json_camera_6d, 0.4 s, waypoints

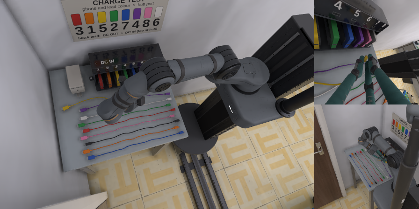R -61 -82 983, 38 -36 85, 47 -72 -51, 15. Base. Camera 960, 17 -38 -91
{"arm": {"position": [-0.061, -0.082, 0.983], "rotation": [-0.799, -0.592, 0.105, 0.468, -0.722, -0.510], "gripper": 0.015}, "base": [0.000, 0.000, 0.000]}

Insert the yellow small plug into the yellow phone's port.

{"arm": {"position": [-0.115, -0.060, 0.963], "rotation": [-0.968, -0.236, -0.082, 0.244, -0.825, -0.510], "gripper": 0.000}, "base": [0.000, 0.000, 0.000]}
